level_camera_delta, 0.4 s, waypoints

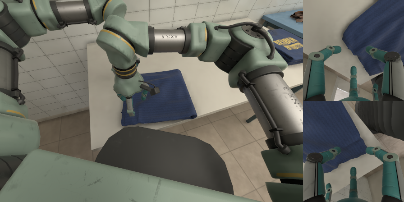R -69 376 260, 0 100 0, -84 0 -54, 70, tips 0 -43 147, 37 22 147, -37 21 147. L -122 376 447, 1 100 0, 100 -1 5, 70, tips 0 43 147, 37 -21 146, -37 -21 146. Base. Head 11 54. Camera 490, 0 82 58, 100 0 0

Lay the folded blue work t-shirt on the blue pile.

R644511519500512499501t500500500i501501500m500500500 L657511544500512500502i500500500m500500500 B500500500
